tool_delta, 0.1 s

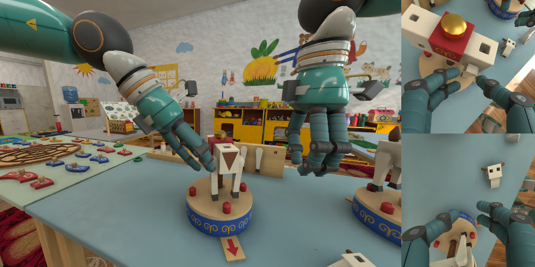R 178 98 229, 0 100 0, -10 0 -99, 25, tips 0 -22 145, 12 20 147, -12 21 146. L 4 106 247, 59 80 11, 42 -19 -89, 22, tips 0 20 145, 12 -20 147, -12 -19 146. Base. Head 6 12. Camera 250, 0 21 98, 100 0 0

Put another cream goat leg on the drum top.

R500500500500500500501t500499500i500500500m500500500 L509497475502501497502t500501500i500500499m500499500 B500500500
